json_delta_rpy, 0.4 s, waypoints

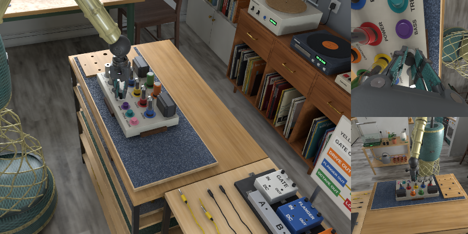R 632 -279 103, 0 0 -100, -91 42 0, 20. Base. Camera 305 -1494 1096, 33 67 -67, 92 -38 8

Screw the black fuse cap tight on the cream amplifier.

{"arm": {"position": {"x": 0.1, "y": -1.5, "z": 0.8}, "rotation": {"roll": 0.1, "pitch": -0.6, "yaw": -15.3}, "grip": 0.30}}
